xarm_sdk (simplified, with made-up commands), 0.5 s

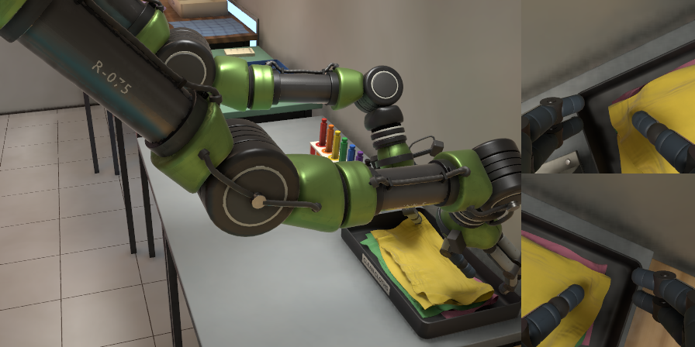R 741 -138 68, 46 0 -89, 45 -87 23, 44, tips 0 -31 145, 12 30 146, -12 30 147. L 744 89 66, 46 1 -89, -44 -87 -23, 44, tips 0 31 145, 12 -30 146, -12 -30 147. Base. Camera 191 -761 634, 25 85 -46, 96 -28 0
right.set_servo_cartesian([741.0, -138.3, 68.3, 165.6, -23.3, 33.0])
right.set_gripper_position(296)
right.move_thumb(0.0, -31.1, 145.1)
right.move_index(11.5, 30.1, 146.5)
right.move_middle(-11.5, 29.7, 146.6)
left.set_servo_cartesian([744.4, 88.8, 65.9, -165.3, -23.3, -32.8])
left.set_gripper_position(298)
left.move_thumb(0.0, 31.1, 145.3)
left.move_index(11.5, -30.2, 146.4)
left.move_middle(-11.5, -30.4, 146.6)
base.move(0.0, 0.0, 0.0)

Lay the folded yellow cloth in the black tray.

right.set_servo_cartesian([726.0, -141.7, 111.7, 165.5, -23.2, 33.1])
right.set_gripper_position(299)
right.move_thumb(0.0, -31.4, 145.2)
right.move_index(11.5, 30.2, 146.4)
right.move_middle(-11.5, 30.1, 146.7)
left.set_servo_cartesian([729.4, 92.4, 109.5, -165.3, -23.3, -32.8])
left.set_gripper_position(303)
left.move_thumb(0.0, 31.4, 145.3)
left.move_index(11.5, -30.3, 146.3)
left.move_middle(-11.5, -30.2, 146.7)
base.move(-0.1, 0.0, 0.0)
